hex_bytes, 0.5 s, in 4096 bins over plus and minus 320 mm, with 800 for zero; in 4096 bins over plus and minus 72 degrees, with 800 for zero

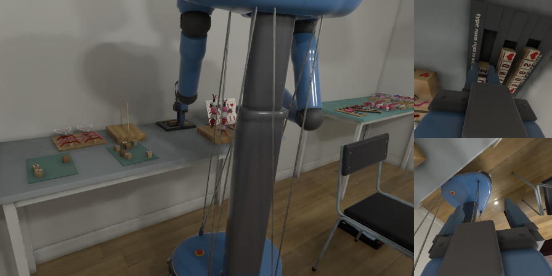R 344 419 1307, 0 100 0, 98 0 22, 94. L -135 478 1585, 0 100 0, -53 0 85, 23. Base. Camera 512, 2 34 94, 100 -6 0

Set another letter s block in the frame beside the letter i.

8008008008008008000007FD800807800800800A5D800800800
